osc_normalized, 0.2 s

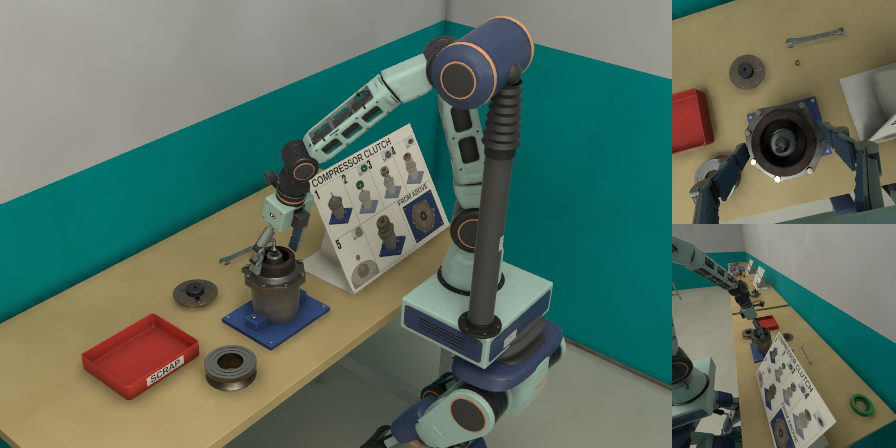R 383 260 168, 29 0 -96, 0 -100 0, 112. Base. Camera -790 1428 1259, 55 -65 -52, -76 -65 1

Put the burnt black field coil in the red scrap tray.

[0.000, 0.001, -0.023, 0.000, 0.000, 0.000, -0.62, 0.000, 0.000, 0.000]
